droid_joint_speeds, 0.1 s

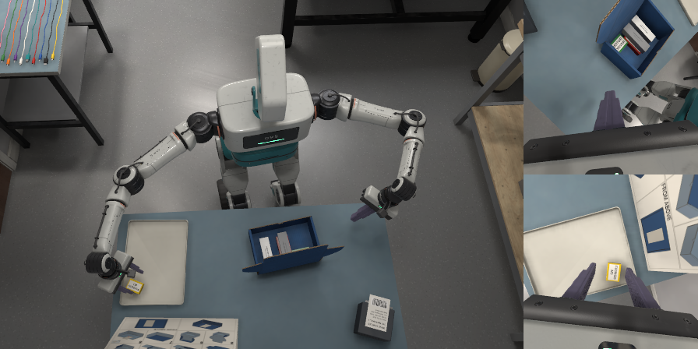R joints 87 64 -72 49 89 -98 -70, 503 -577 115, 10 16 -98, 82 -57 -1, 65. L joints 97 64 -83 97 115 -88 -4, 457 254 171, 0 -43 -91, -64 -70 32, 0. Torso joints 292. Base. Camera 814 -216 1654, -37 11 -92, 22 98 2

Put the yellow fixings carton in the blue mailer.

[0.05, -0.07, 0.01, -0.24, -0.07, -0.01, -0.22, 0.49, 0.00, 0.01, 0.00, 0.01, 0.00, 0.00, 0.01, 1.00, 0.000, 0.000, 0.000, 0.00]
